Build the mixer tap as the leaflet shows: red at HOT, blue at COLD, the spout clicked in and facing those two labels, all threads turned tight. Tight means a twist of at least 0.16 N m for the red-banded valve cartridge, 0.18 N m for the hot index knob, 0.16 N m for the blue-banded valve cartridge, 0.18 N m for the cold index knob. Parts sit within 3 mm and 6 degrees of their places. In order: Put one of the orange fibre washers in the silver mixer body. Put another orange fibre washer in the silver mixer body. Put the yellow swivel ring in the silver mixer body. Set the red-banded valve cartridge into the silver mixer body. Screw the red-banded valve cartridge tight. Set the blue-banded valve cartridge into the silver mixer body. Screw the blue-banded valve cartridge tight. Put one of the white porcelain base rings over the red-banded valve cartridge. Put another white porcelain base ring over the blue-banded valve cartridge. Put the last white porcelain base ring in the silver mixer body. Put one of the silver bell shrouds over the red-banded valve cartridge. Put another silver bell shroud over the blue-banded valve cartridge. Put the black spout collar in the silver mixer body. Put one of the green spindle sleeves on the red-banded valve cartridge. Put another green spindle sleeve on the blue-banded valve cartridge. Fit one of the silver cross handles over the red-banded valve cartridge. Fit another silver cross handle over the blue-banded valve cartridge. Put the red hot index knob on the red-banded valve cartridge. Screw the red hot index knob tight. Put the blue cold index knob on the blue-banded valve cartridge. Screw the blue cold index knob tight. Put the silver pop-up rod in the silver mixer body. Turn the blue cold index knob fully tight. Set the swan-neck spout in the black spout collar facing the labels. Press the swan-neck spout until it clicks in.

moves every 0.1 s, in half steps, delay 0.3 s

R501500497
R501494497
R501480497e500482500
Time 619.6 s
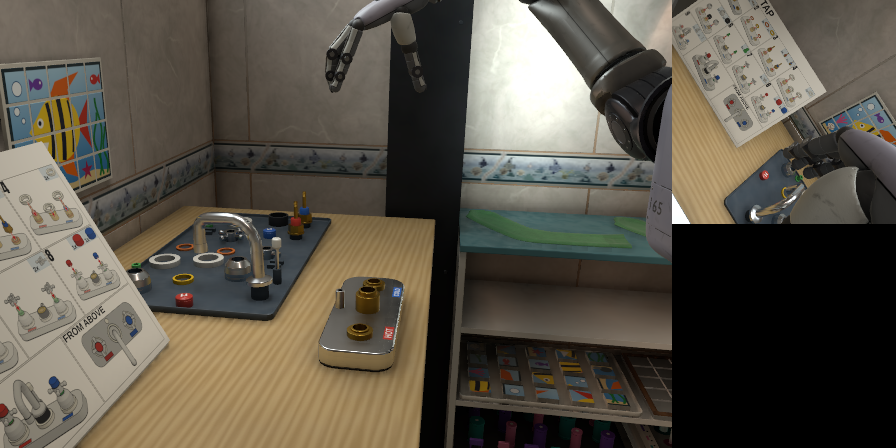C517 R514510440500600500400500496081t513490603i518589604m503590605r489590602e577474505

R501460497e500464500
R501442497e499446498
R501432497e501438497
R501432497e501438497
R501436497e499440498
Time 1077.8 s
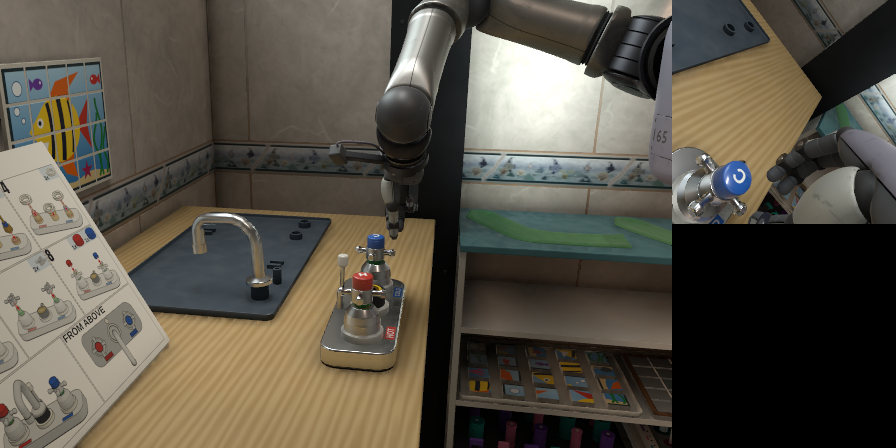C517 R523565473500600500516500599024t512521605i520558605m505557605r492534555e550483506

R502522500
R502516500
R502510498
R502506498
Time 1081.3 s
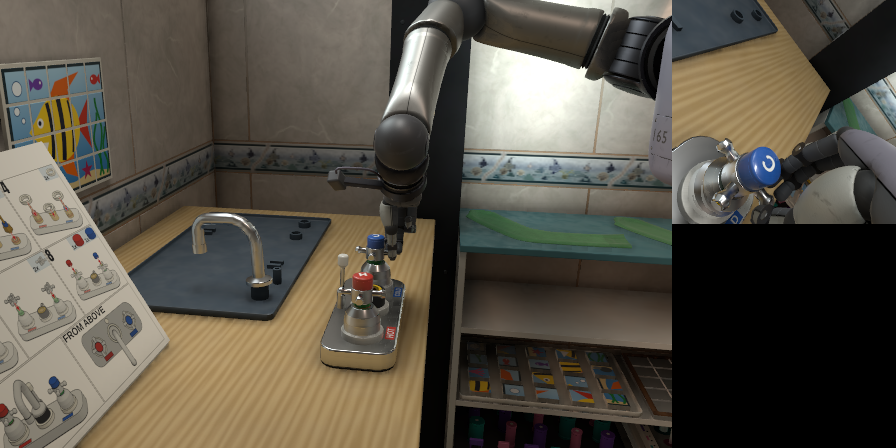C517 R523573473500600500517500599014t513525605i520552605m505551605r492534553e548488504

R502498500t500504500
R501498496t500505499
R501498494
Rt500505499
Rt500505499
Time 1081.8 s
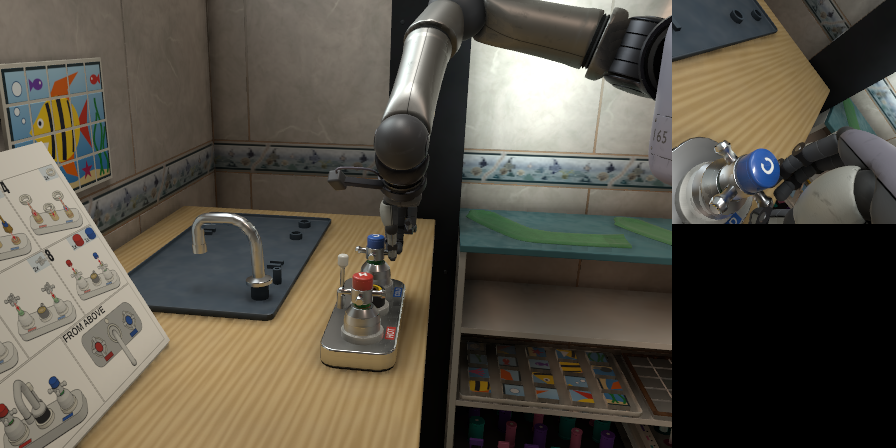C517 R523573474500600500517500599015t513524605i520552605m505551605r492534556e548488504

hold
hold
Rt500500499i500504500m500504500
Rt500499499
Rt500498499
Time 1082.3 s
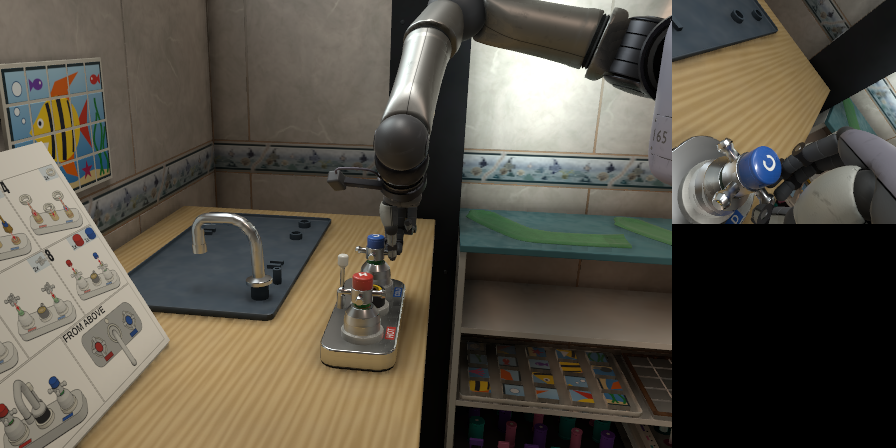C517 R523573473500600500517500599012t513527605i520552605m505551605r492534556e548488504

hold
Rt500495500i500504500m500504500
R502490498
R502484498t500495501i500504500m500504500
R500476498500506500500t500495501i500504500m500504500
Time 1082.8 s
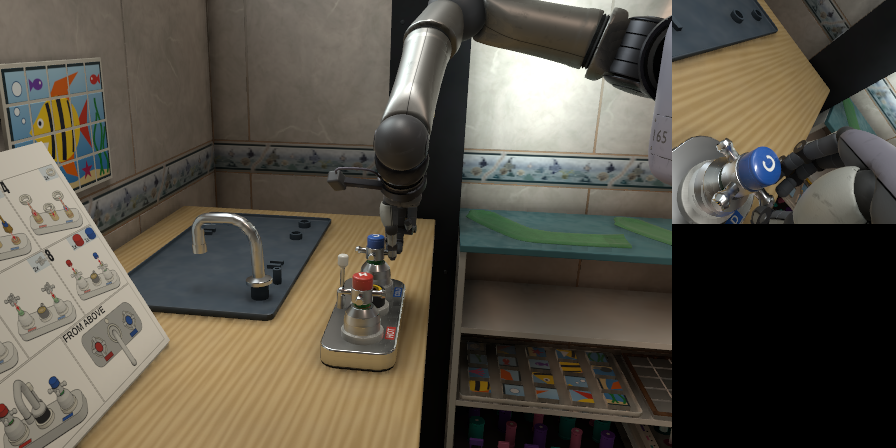C517 R523573473500600500517500599018t513525604i520555605m505555605r492534556e548488504

R496474499502512500500t500495500i500504500m500504500
R488478500502526500500t500496500m500504500
R478486502500538500500m500502500
R472494503500546500500
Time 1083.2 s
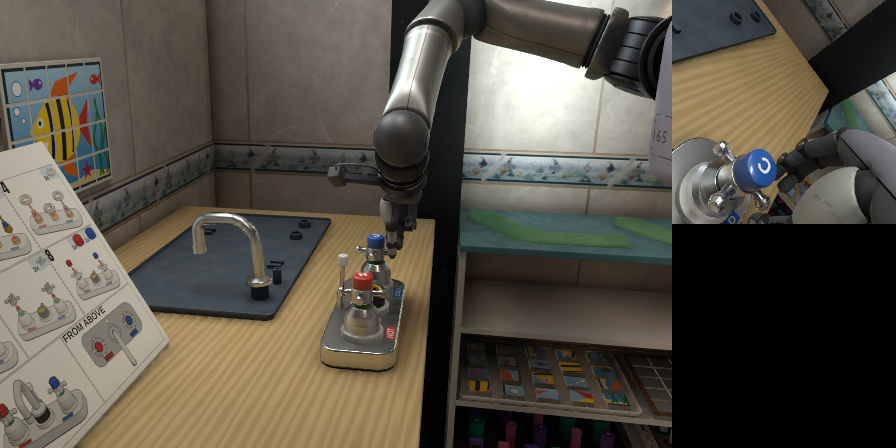C517 R523571473500600500517500599029t512519605i520560605m505560605r492534556e548487504

R470498503500550500500
R476500502500548502500
R484498501500544502500t500501500
R492498499500534502500t501507499i500497499m500497499r500500499
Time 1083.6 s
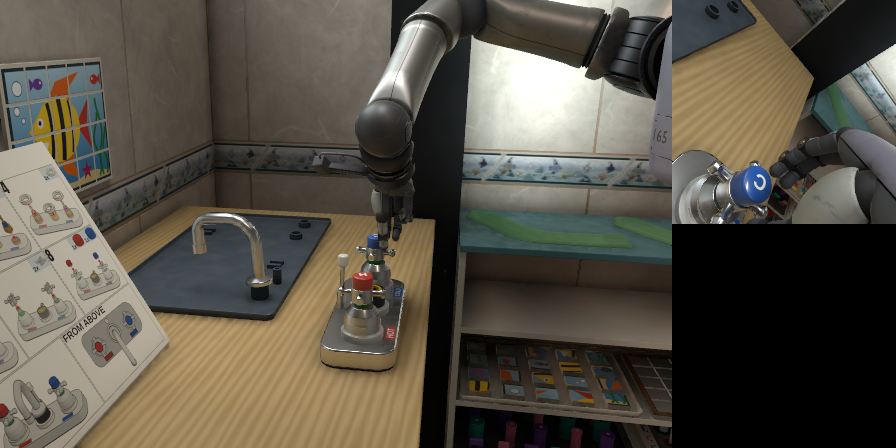C517 R520569473500600500534500594035t512515604i520563605m505564605r492534556e548487503

R498498500500522500500t500502500i500498500m500498500r500500499
Rt501508498i500496499m500496499
Rt500499500i500501500m500501500r500500501
Ri500501500m500500501r500500501
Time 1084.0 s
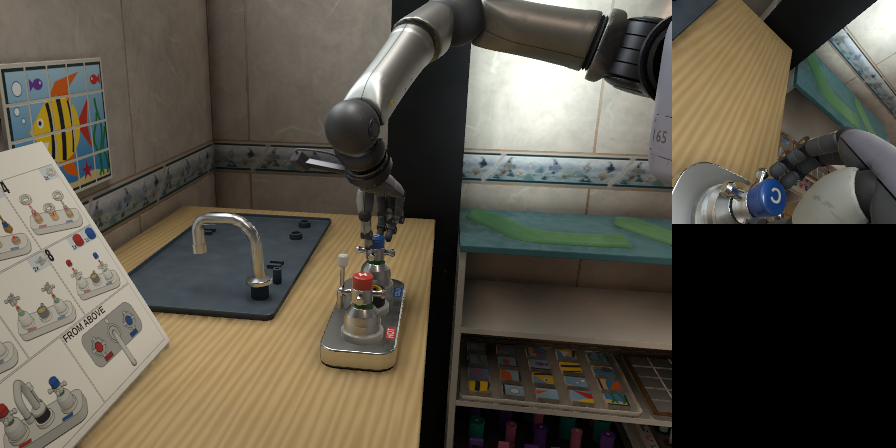C517 R517569474500600500556500583033t513517604i520562605m505563605r492534555e547489502

Rt499496501m500501501
hold
R502498498
hold
hold
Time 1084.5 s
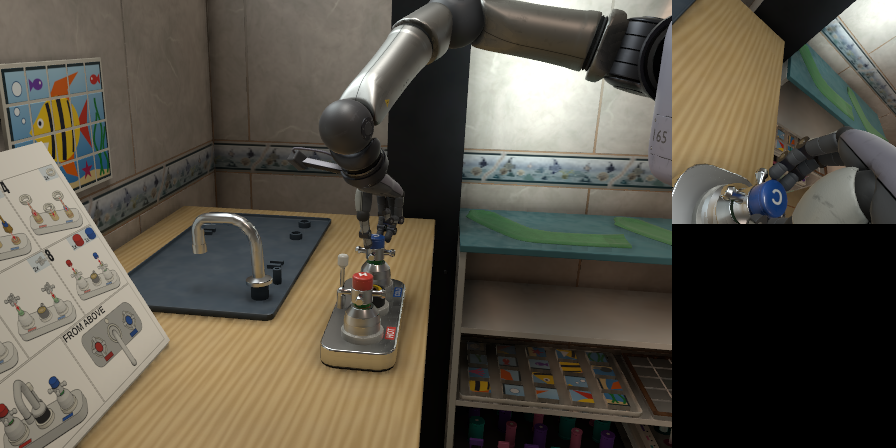C517 R517569474500600500559500580032t512517604i520561605m505561605r492534556e547490502

R501498496
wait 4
Rt500506500i500493501m500495500
R502498500i500490501
Ri500495500m500494500
Rt500505500i500499499m500494500
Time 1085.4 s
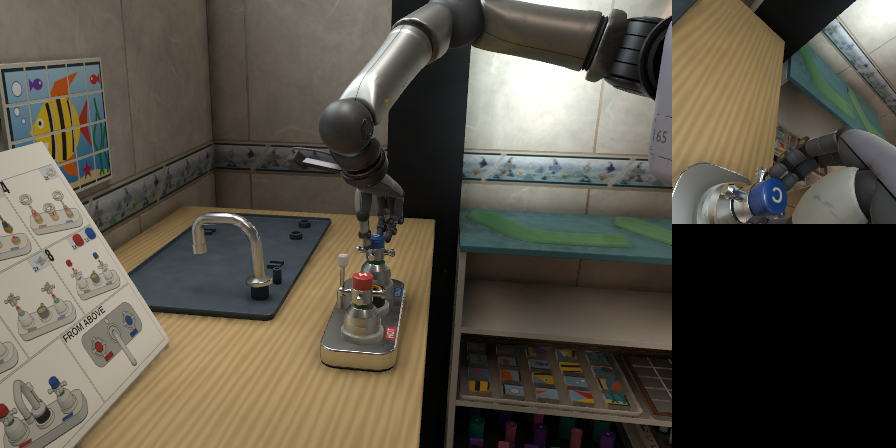C517 R517569474500600500559500581032t512517605i520561605m505561605r492534556e547490502

Rt501509498i499492498m500496498r500500499
R502498498500496500500t503526490i498483495m499489494r500500498
R502500498500478500500t504532485i497480493m499485492r500500497
R502500498500458500500t504529487i497482493m499487494
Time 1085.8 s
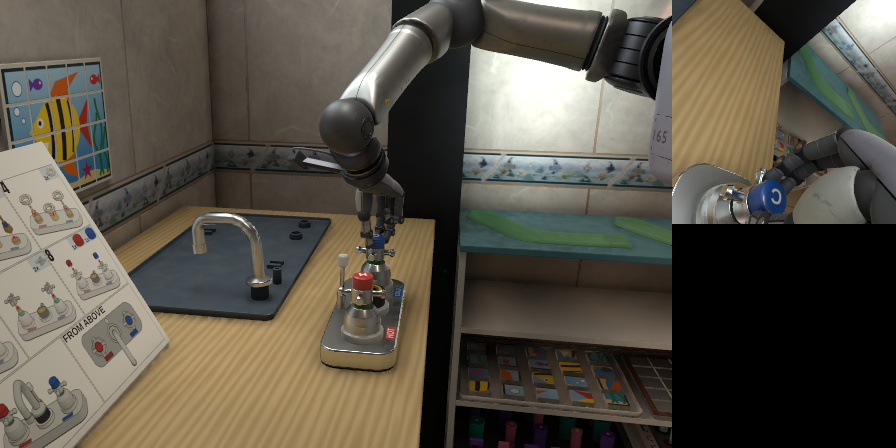C517 R517569474500600500559500581021t512522605i520556606m506556606r492534556e547490502

R504500497500442500500i497482494m500486495r500500498
R504500497500434500500t504527489m500487495r500500498
R504500497500430500500t501525490i498482494m500489496r500500498
R502500498500430500500t499526489m500489495r500500498
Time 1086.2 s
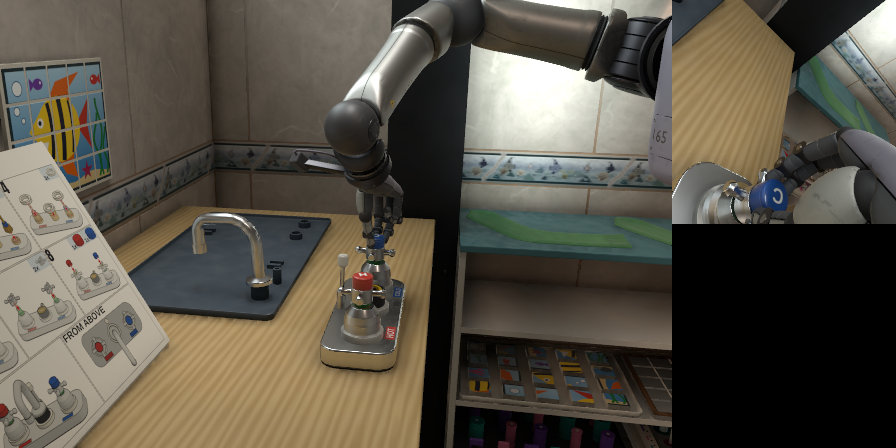C517 R517569474500600500549500587018t513524604i519555606m505554604r492534553e547489502

R500500498500430500500t497526489r500500498
R500500498500430502500t495526489m500491496r500500498
R497500496500428502500t492524491i499482494m501493497r500501498
R497500496500430500500t494517494i499487496m500495498
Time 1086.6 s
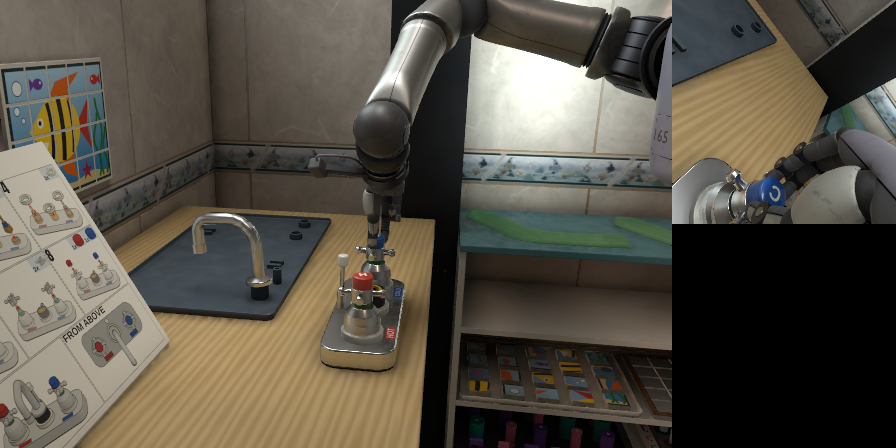C517 R518569474501600500514500599017t519524604i519555606m504552604r492534550e548486503

R497498496500446500500t498506498i499496499m500498499r500500501
R498498498500464500500t502499500i499501500m500499500
R500496498500480500500t502498500i499502500m500501500
Rt501497500i500503500m500503500
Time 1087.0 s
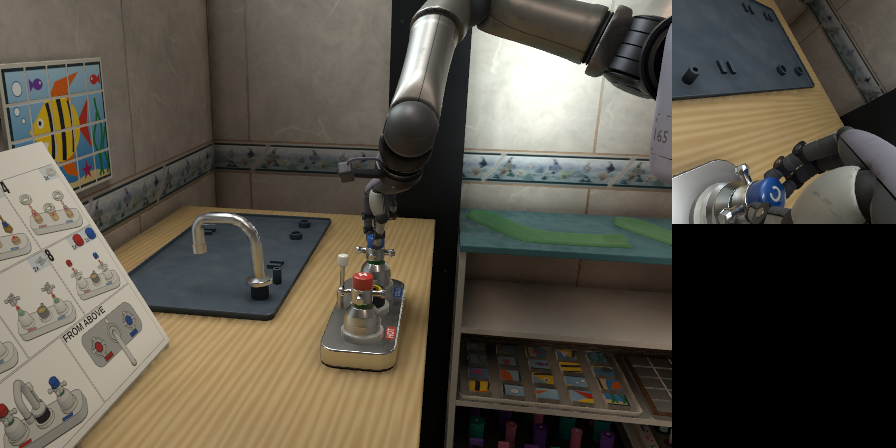C517 R517569474500600501476499597017t517524604i520555606m504553605r492535548e550483505

Rt500496500i499504500m500504500
Rt497493500i500507499m501509500r500499503
Rt495495500i501505499m501510500r500499504
Rt495497500i501502499m501506500r500500504
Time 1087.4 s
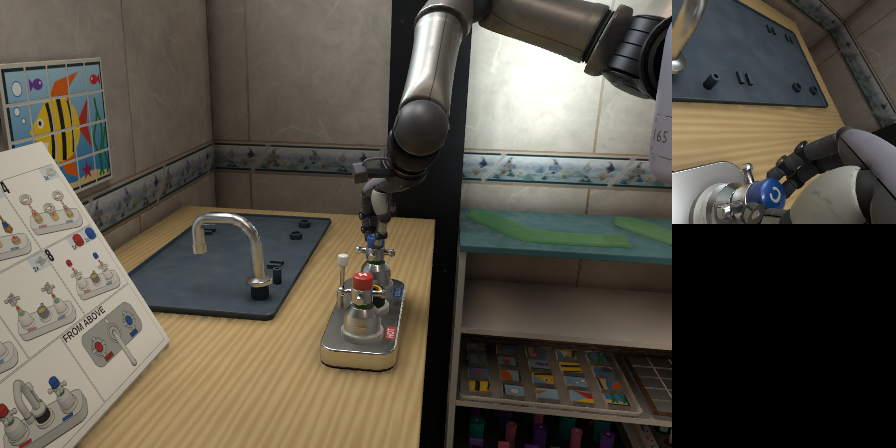C517 R517569474500600501464499593023t520521604i519558606m504555605r492534550e551481507

Rt496499500m501501500r500500503
hold
Rr500500501
Rt499500500
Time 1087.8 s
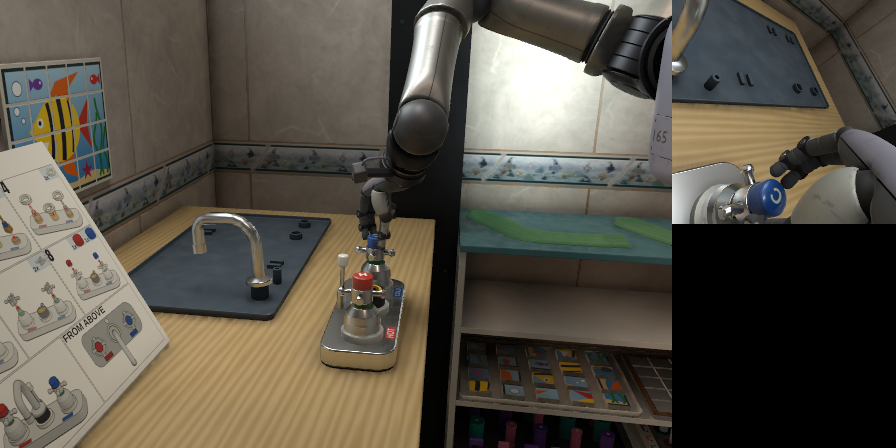C517 R517569474500600501464500593035t515516604i519563605m505564605r492534554e551481507

R502498498500504500500t499499500
R504498497500514500500e496510501
R508498497500522500500
R509498496500528500500
R514498497500532500500
R521498494500538500500
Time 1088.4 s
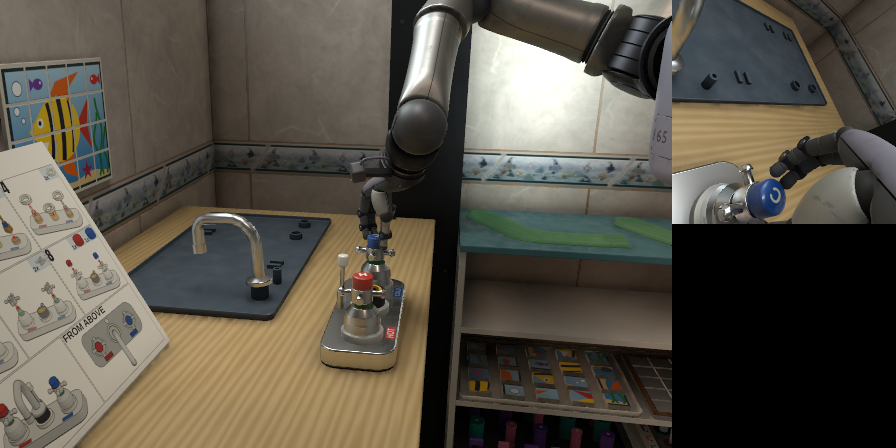C517 R517569474500600500468500595036t513515604i519563605m506563605r492534555e551482507

R529500493500544500500t500503500i500499500m500499500
R533502492500548500500t500507500i500497500m500497500r500500499
R527508493500548500500t500501500i501500500m499500500r500500501
R517514495500542500500t500504500i500498500m500498500r500501500
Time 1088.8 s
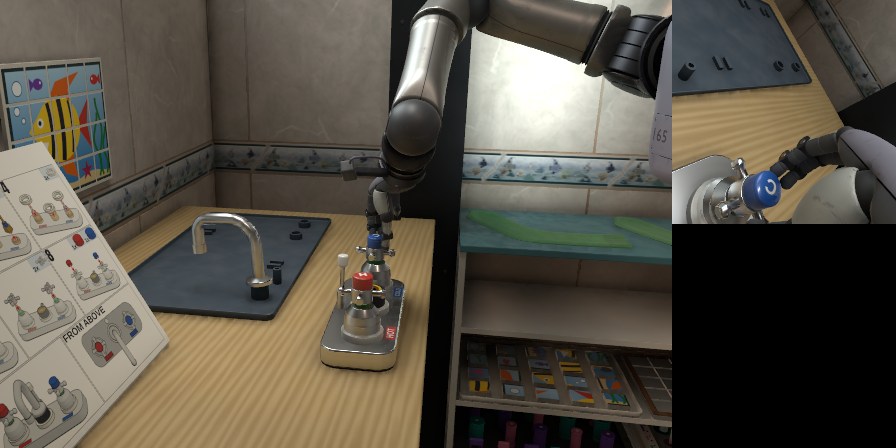C517 R519569474500600500485500599036t513515604i519563605m506563605r492534555e550483506

R509520496500532500500t500502500i500497500m500497500r500500501
R504520497t500502500i500499500m500499500
R504518497t500506499i500497500m500497500r500500499
R502510500t500501500i500499500m500499500r500500499
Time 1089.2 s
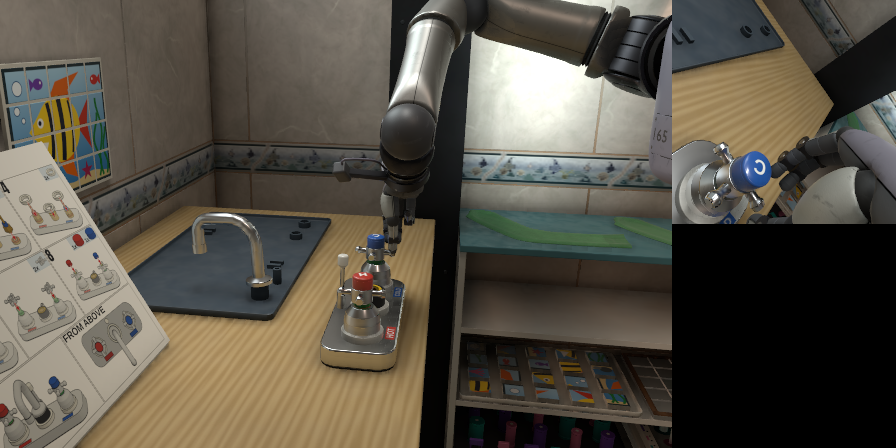C517 R523570473500600500510500599029t513519604i520561605m505561605r492534555e549485505

Rt500504499i500498499m500497499
Rt500499500i500499500m500499500r500500501
Rt500504500i500498500m500498500r500500499
Rt500500501i500497501m500497501r500500501
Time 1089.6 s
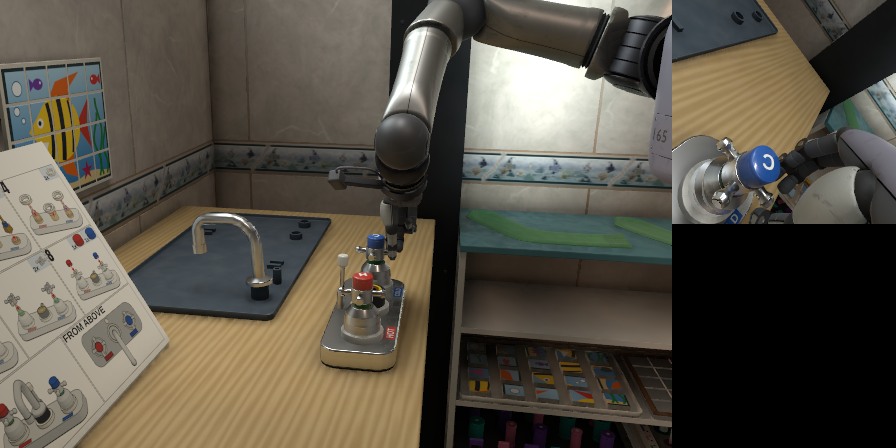C517 R523573473500600500516500599023t513523604i520558605m505558605r492534555e548487504

Rt500501500i500499500m500499500r500500501
Rt499499500i500498500m500498500r500500501
Rt500501500m500499500
R502500500t500505499i500497499m500497499r500500499
Rt500499500i501500500m500499500r500500499
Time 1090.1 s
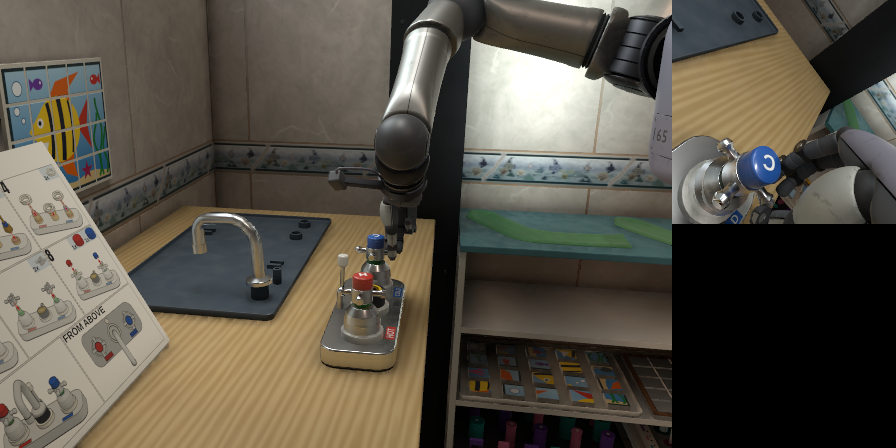C517 R523573473500600500516500599018t513524604i520555605m505555605r492534556e548488504

Rt500503500i500498500m500498500
R502498500t501507498i499497499m500497499r500500498
Rt501510497i499495499m500496498r500500497
Rt501509497i499496499m500496498
Rr500500498
Rm500499500r500500498
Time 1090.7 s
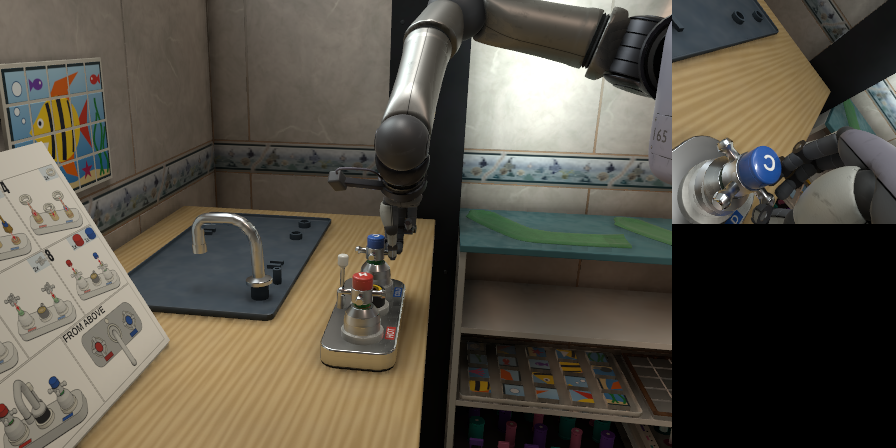C517 R523573473500600500516500599013t513527604i520552605m505552605r492534554e548488504

Rt500508498r500500498
Rm500499501r500500498
Ri500498500m500499500r500500498
R503498504t501508498r500501498
Rm500499500
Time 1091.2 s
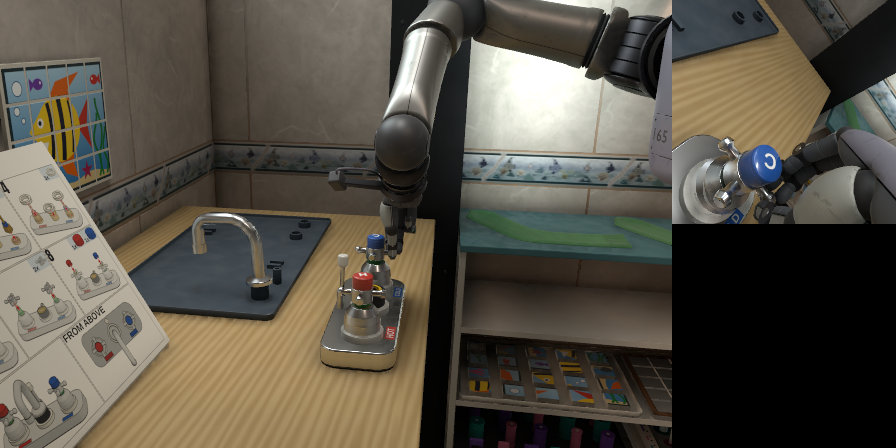C517 R523573473500600500516500599007t513529603i519549604m505549603r492534550e548488504

Rt501507499r500501499
Rt500505499i501500500m500501501r500501499
Rt500503499i501501500m500502501r500501500
Rt500502499i500502501r500500501
Rt500501500m500502501r500499503
Rt500499500i500502501m500503501r500498508
R502498502r500498506
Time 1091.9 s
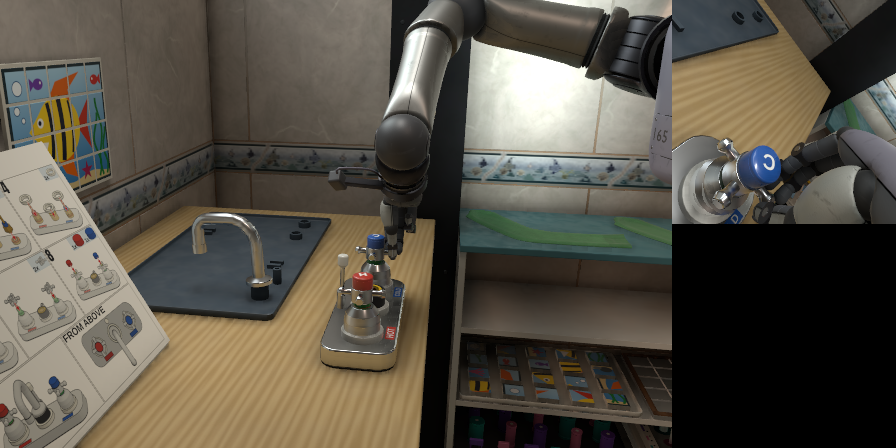C517 R523573473500600500516500599009t513528604i520549604m505549604r492536548e548488504

R503498504r500500504
hold
hold
R502500502t499503500
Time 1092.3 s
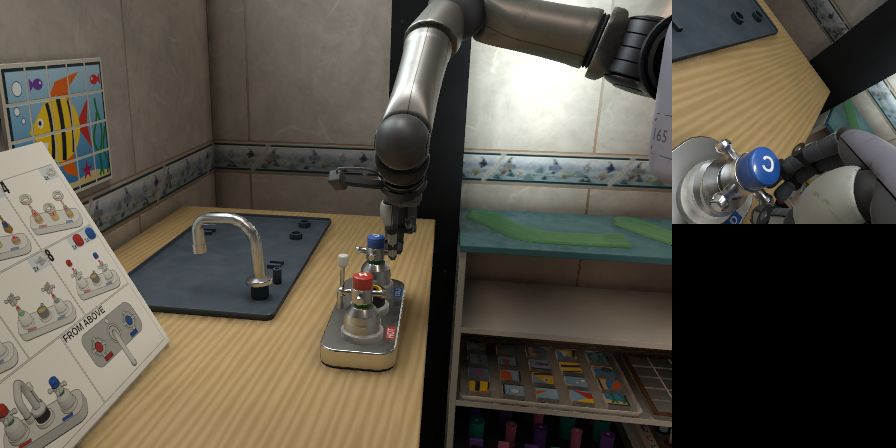C517 R523573473500600500516500599014t513525605i520551605m505551605r492533555e548488504

hold
R502500502t499504500
Rt500505499
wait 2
R502498498t500502499i500504500m500504500
R501498496t500501498
R501490494t500497498i500507500m500507500
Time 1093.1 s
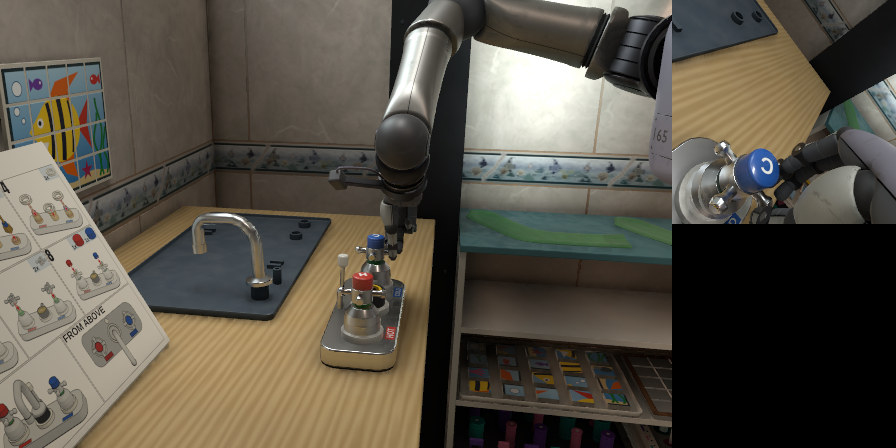C517 R523573474500600500516500599015t512525605i520551605m505552605r492534555e548487504

R501484492t500499499i500503500m500503500
R499474494t500493500i500506500m500506500
R497472496i500504500m500504500
R488478500t500493501i500505500m500505500
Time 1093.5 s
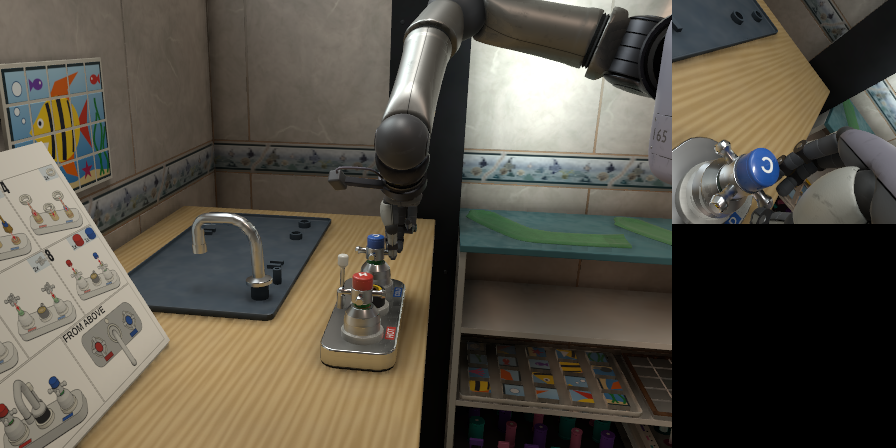C517 R523573473500600500516500599022t512523604i520557605m505557605r492534555e548487504

R478486504500498500500
R470494505
R468498504t500502500i500499500m500499500
R476500502t501508499i500496499m500497499
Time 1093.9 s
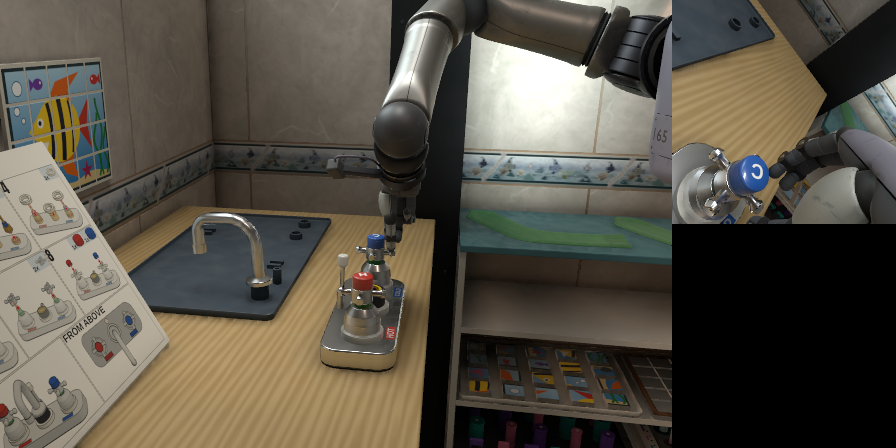C517 R522569473500600500516500599034t512516604i520562606m505563605r492534555e548485504

R486500501t500502500i500498500m500498500
R494500499t500507499i500497499m500497499
Rt500498500i500501500m500500501
Ri500501500
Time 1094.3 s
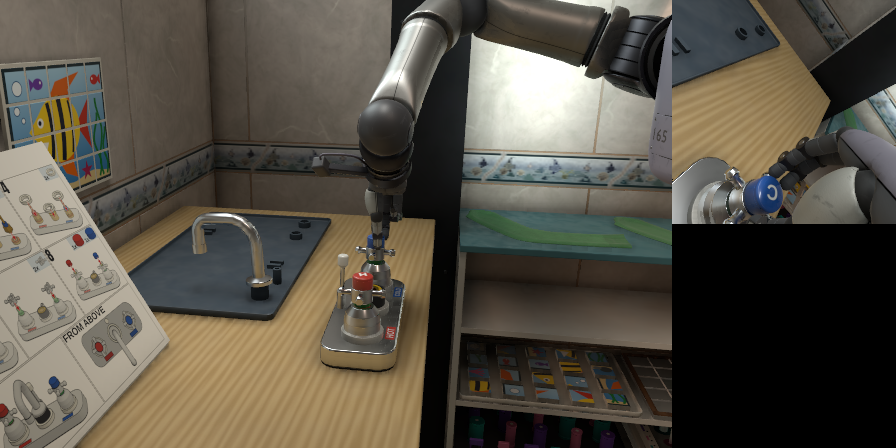C517 R518569474500600500515500599030t513519604i520561605m505562605r492534555e548486504

Rt500496501
hold
Rt500499500
Rt500506500i500492501m500494500
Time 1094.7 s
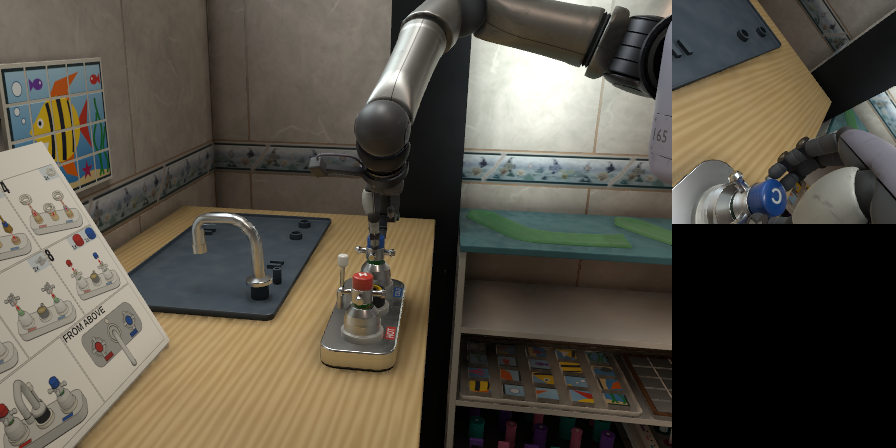C517 R517569474500600500515500599031t513518604i520561605m505561606r492534555e548486503

Ri500491501
Ri500494500m500494500
Rt500505500m500495499
Rt501515496i499490497m500493497r500500499
R502498498t503529488i498482494m499487494r500500497
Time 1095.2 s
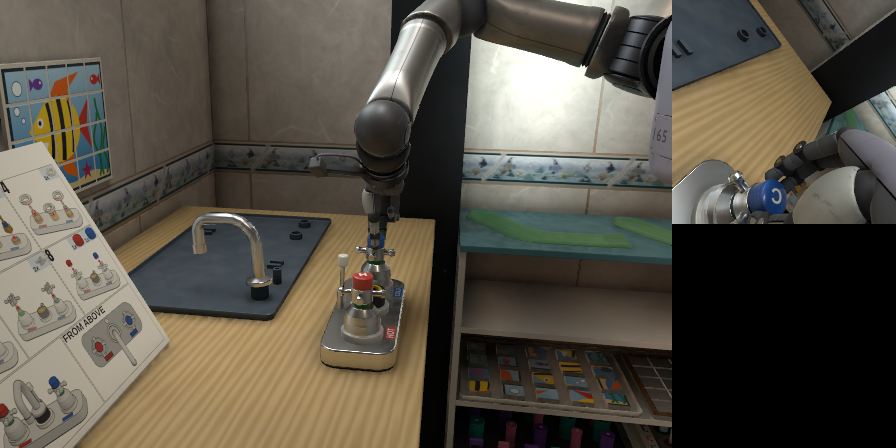C517 R517569474500600500515500599022t513521605i520556606m505557606r492534555e548486503

R502498498500482500500t504530487i497482493m499486493
R504498497500450500500t503523491i497485495m500489495
R504496497500420500500t504521492i497486495m500490496r500500498
R505496495500402502500t503520492m500491496r500500498
R505496495500394502500t500519493i498487496m500492497r500500498
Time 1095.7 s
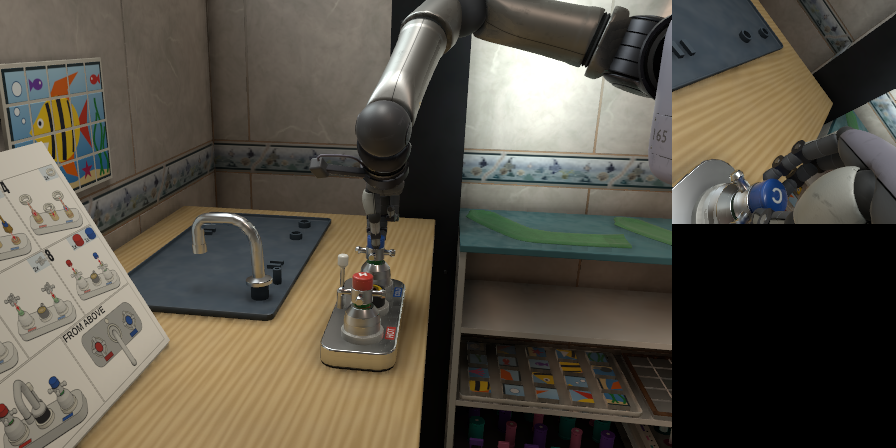C517 R517569474500600500511500599018t512524604i521554606m504555605r492534553e548486503

R503496495500392500500r500500498
R505496495500390500500t498520493i497486495r500500498e533480557
R505496495500390500500t499521492i497485495m500491496r500501498
R505496495500390500500t500523491i497484494m500490495r500501498
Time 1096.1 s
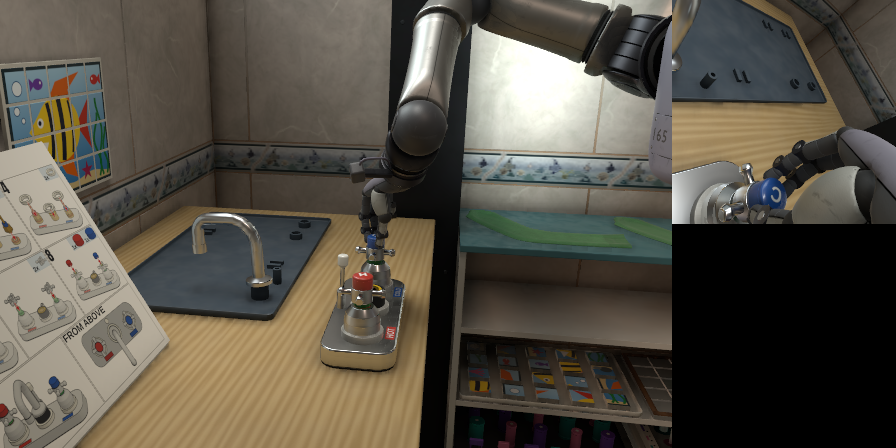C517 R517569474500600500461500592018t515524604i521555606m505554605r492534550e550482507

R503496495500392500500t501524491i497483494m500489495
R503496495500408500500t500512497i498492498m500494498
R502498498500434500500t501500500i499500500m500499500r500499501
R500498498500462500500t501499500i500502500m500501500
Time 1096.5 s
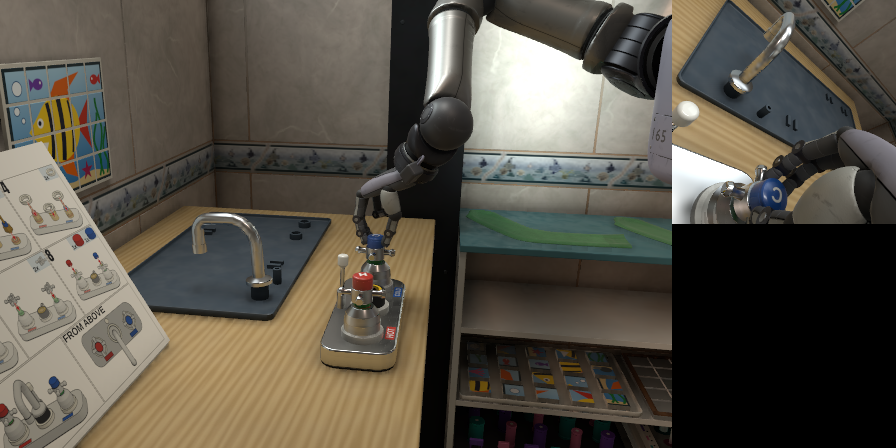C517 R517569474500600500416500554018t513524604i521554606m505555605r492535548e556479516

Rt501498500i500503500m500502500
Rt500497500i500503500m500503500
Rt500492500i500508500m500507500r500500502
R500500500500500500500t499494500i499506499m500507499r500500504
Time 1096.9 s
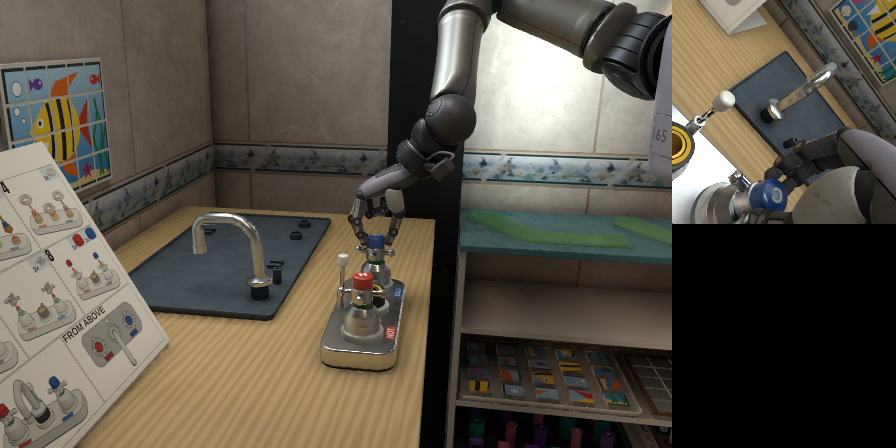C517 R517569474500600500402500521022t514522604i521557606m505556606r492534548e561478524

Ri499503499m501504500r500500505
Rr500500504
Rr500500503
hold
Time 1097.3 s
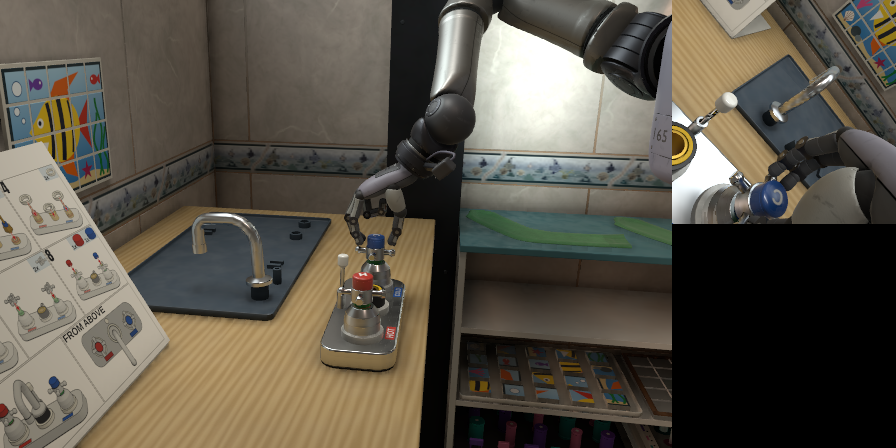C517 R517569474500600500402500519035t513516604i520563606m505563605r492534551e562478525

hold
R503498504
R504496509500498500500e511506516
R505496517500496500500
R507498525500494500500m500499500
R505502530t500505500i500498500m500497499
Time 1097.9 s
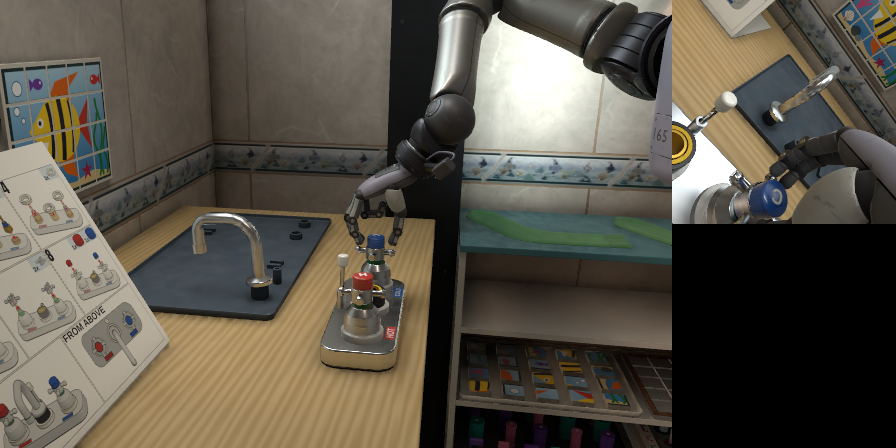C517 R517569474500600500402500519036t513515604i520563605m506564606r492534555e562478525

R505504528t500503500i500497500m500496500
R504512520i500499500m500498500
R504516509t500506499i500496499m500496499r500500498
R503522504t500501500i500499500m500499500r500500501
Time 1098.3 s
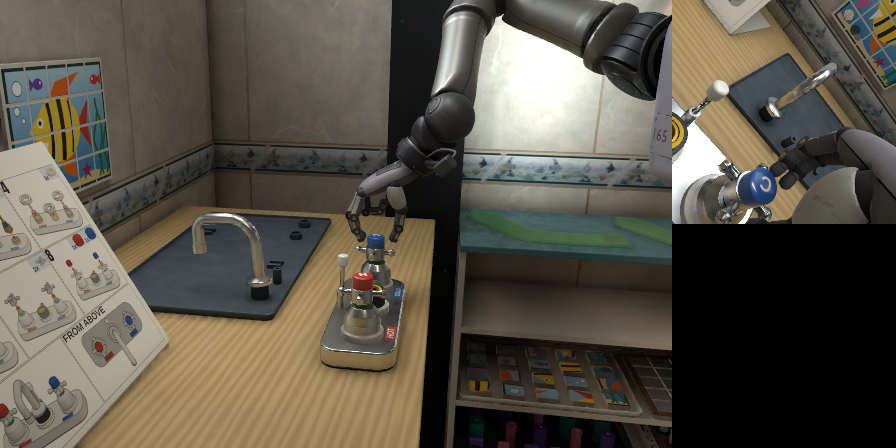C517 R518569478500600500401500517034t513516604i520563605m506562605r492534555e565479529

R502520500t500504500i500498500m500498500r499500500
R500514498t500500501r500500501
Rt500502500
Rt500507498i500497499m500496499r500500499
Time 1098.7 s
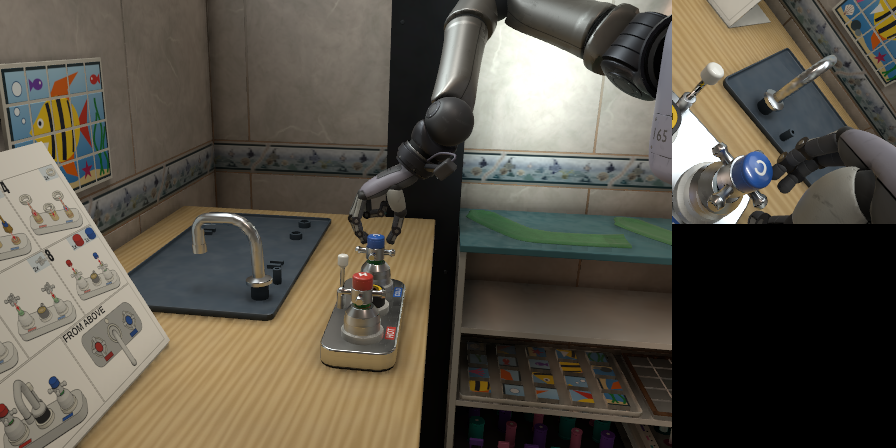C517 R518571480500600500401500516025t513521604i520559605m506559605r492534554e566480531

R502500498t500502500i500497500m500497500r500500501
Rt500501500i500500501m500499500r500499500
Rt500504499i500499500m500499499r500500499
Rt500499500i500501500m499500500r500501500
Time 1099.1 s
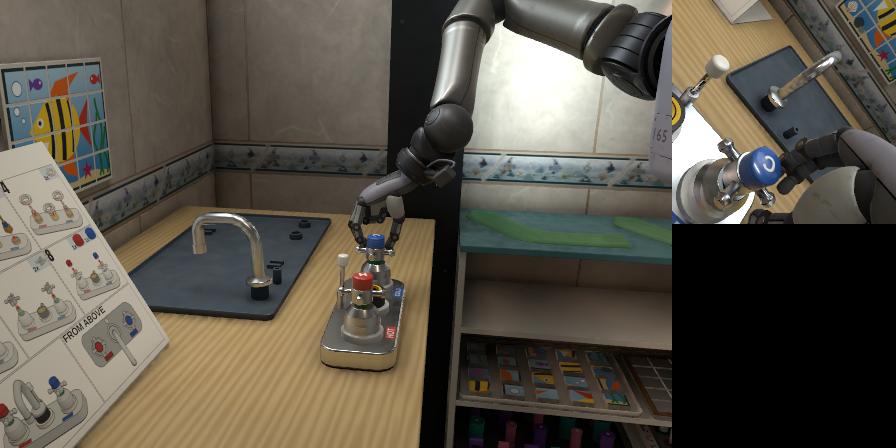C517 R518573480500600500401500516021t513524604i520558605m506557605r492534555e565481530

R500498500t500503500i500498500m500498500r500500499
Rt500500501i500498500m500499501r500500501
Ri500496500m500497501
Ri500499500m500499500
Rt500506499i500497500m500497499r500500499
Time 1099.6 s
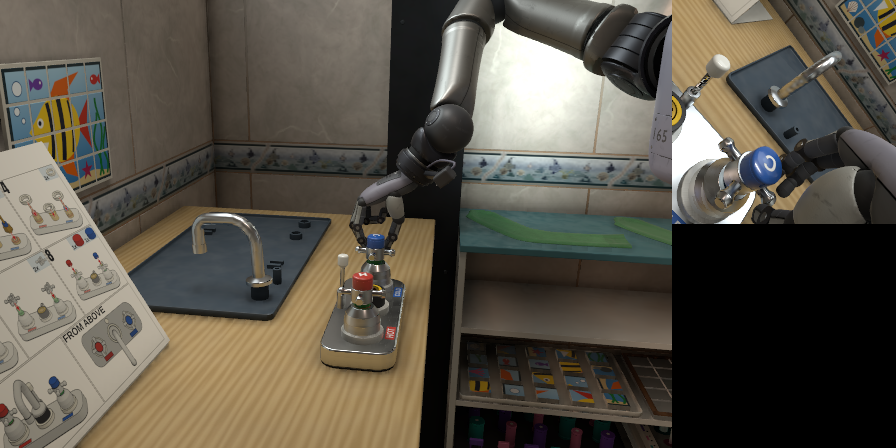C517 R518573480500600500401500516017t513526604i520557605m505555605r492534555e565481530

Rt500501500i500499500m500499500r500499500
Rt500504499i500498500m500497500r500500499
Rt500497500m500500501r500500501
Rm500501500
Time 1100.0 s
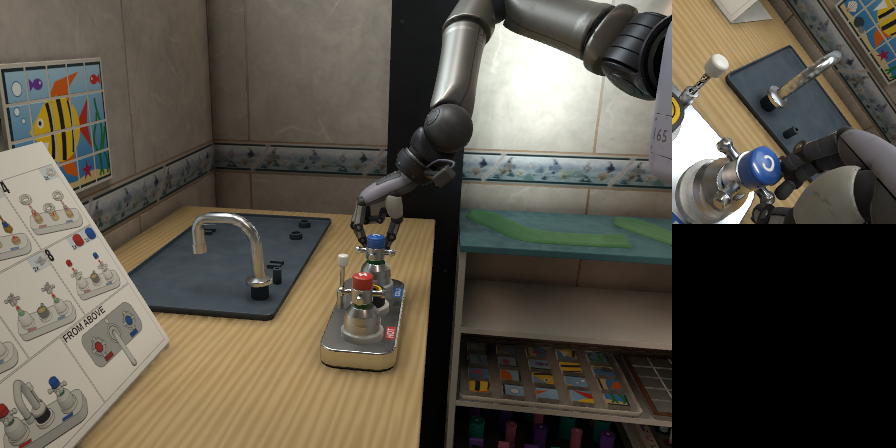C517 R518573481500600500401500516013t513528604i520554605m505552605r492534555e565481530

hold
hold
hold
hold
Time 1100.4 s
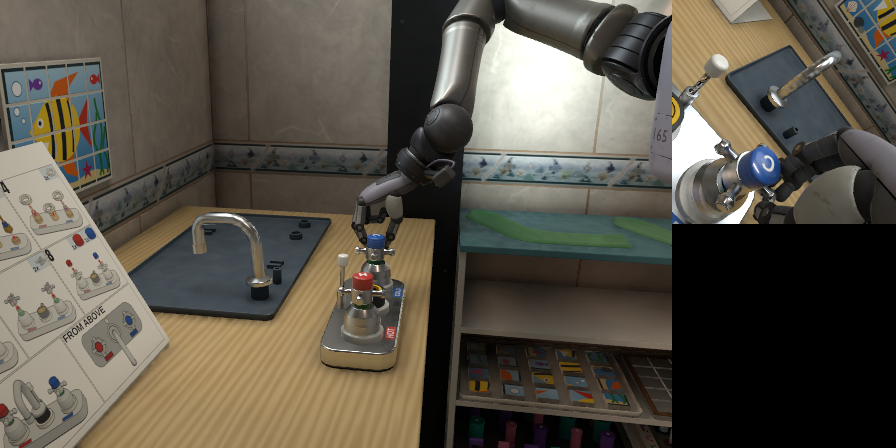C517 R518573481500600500401500516011t513528604i520552605m505551605r492534555e565481530

R500500498
hold
Rt500496500i500504500m500504500
R500498498
hold
Rm500501500
Rt500496500i500504500m500504500
R502490498
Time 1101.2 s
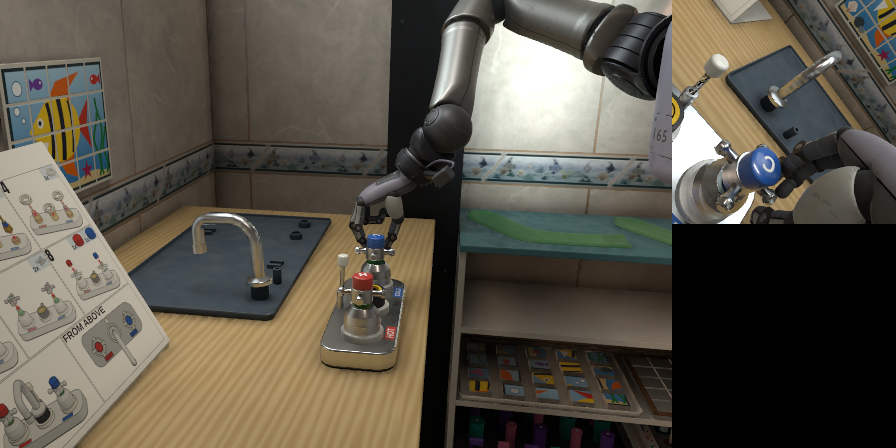C517 R518573481500600500401500516018t513524604i520554605m505555605r492534556e565481530

R502484498t500496500i500504500m500504500
R503476495t500496500i500504500m500504500
R505474493t500495500i500504500m500504500
R501478484i500503500
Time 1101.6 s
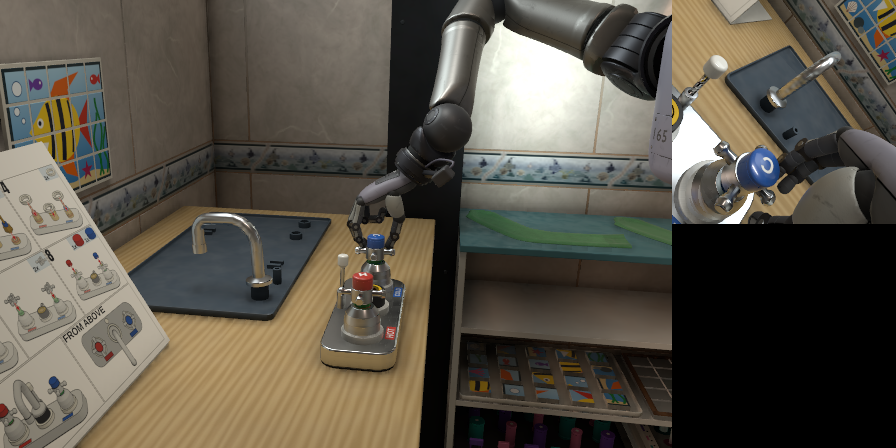C517 R518572480500600500401500516027t513520604i520559605m505559605r492534556e565481530

R498486476
R496494468
R496498468
R498500476
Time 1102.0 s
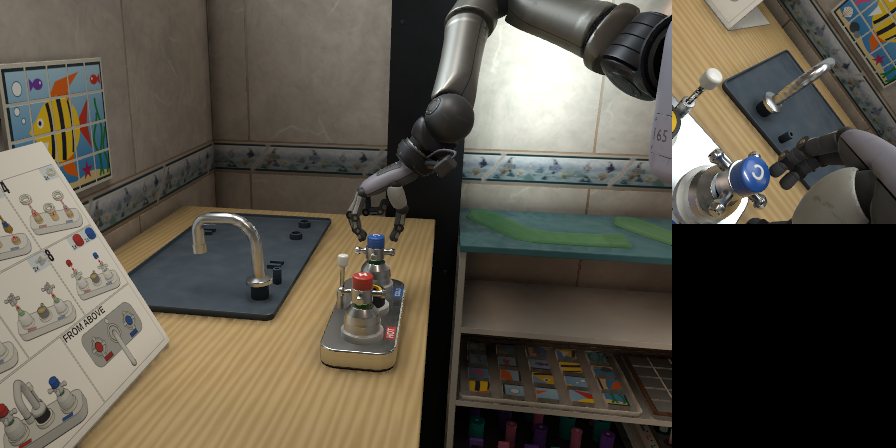C517 R518569479500600500401500516035t513515604i520563605m505563605r492534556e566479530

R499500486
hold
hold
hold
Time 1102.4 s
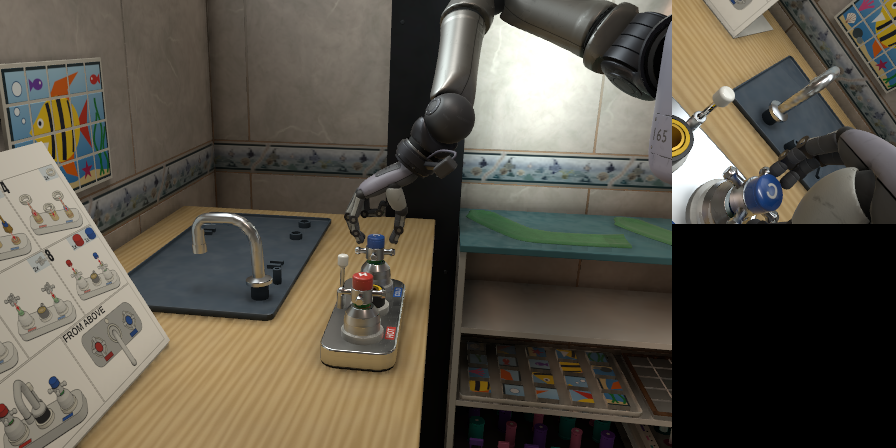C517 R517569475500600500401500517036t513515604i520563605m505563605r492534556e563478527

R501498494t500502500i500499500m500499500
R501498492t500507500i500497500m500497500r500500498
R501498492t500502500i500499500m500499500r500500499
Rt500505500i500497500m500497500
Rt500499500i500499500m500499500r500500501
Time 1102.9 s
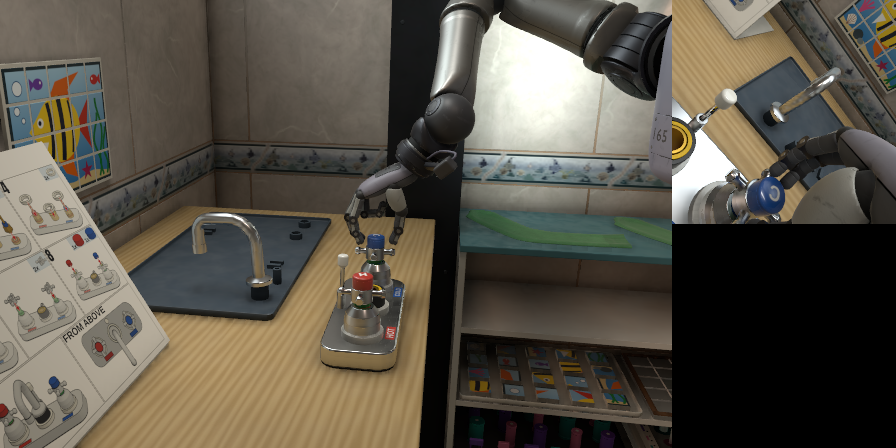C517 R517569474500600500401500516035t513516604i520563605m505563605r492534556e563478526

hold
Ri500501500m500501500
hold
Rt500504500i500495500m500495500
Ri500495500m500495500
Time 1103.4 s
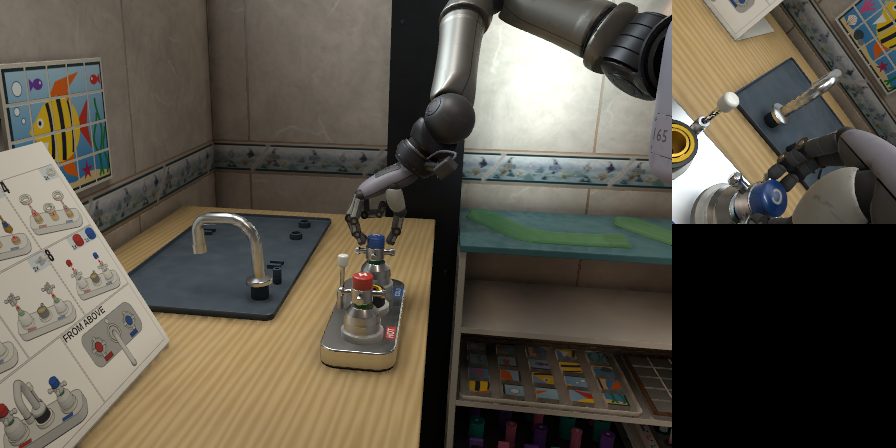C517 R517569474500600500401500517030t512518604i520561605m505561605r492534555e562478525

Ri500495500m500495500
Rt500503500i500495500m500495500
R502498498500522500500t500503500m500500499e490506490
R506498497500562500500t501507499i499496499m500496499
R508498497500600500500t502524492i498489496m499488495r500500498
